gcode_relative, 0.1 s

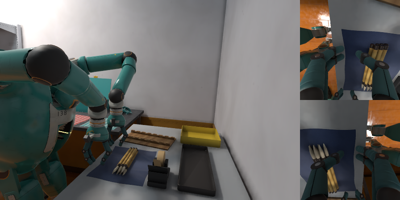R 334 -102 41, -1 0 -100, -100 6 1, 28, tips 0 -23 146, 12 22 147, -12 22 147. L 349 89 43, 1 -1 -100, 100 -6 1, 28, tips 0 23 146, 12 -22 146, -12 -22 146. Base. Camera 640 -789 420, -15 98 -17, 99 15 5

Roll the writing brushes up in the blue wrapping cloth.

T1 G91 G1 X0.0 Y0.1 Z-1.9 A0.0 B0.0 C0.0 S28.3
T2 G91 G1 X-0.1 Y0.0 Z-3.0 A0.0 B0.0 C0.0 S27.5
